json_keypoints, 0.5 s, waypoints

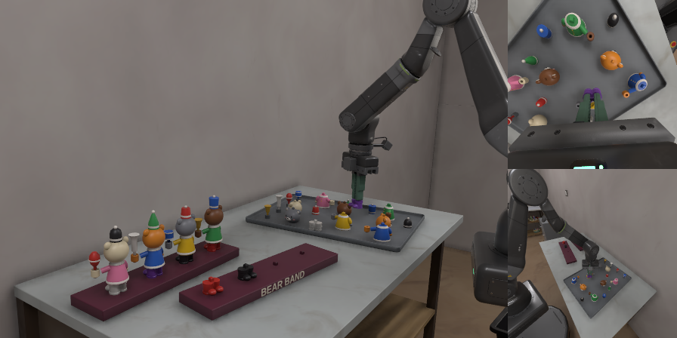R 482 -177 101, 0 0 -100, -74 68 0, 7. Base. Camera 254 1192 458, 37 -91 -21, -93 -38 2
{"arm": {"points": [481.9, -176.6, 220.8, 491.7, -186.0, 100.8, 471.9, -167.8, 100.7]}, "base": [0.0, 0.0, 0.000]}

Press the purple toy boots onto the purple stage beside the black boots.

{"arm": {"points": [511.0, -62.5, 226.8, 520.4, -64.9, 106.8, 500.8, -60.9, 106.8]}, "base": [-0.1, -0.1, 0.000]}
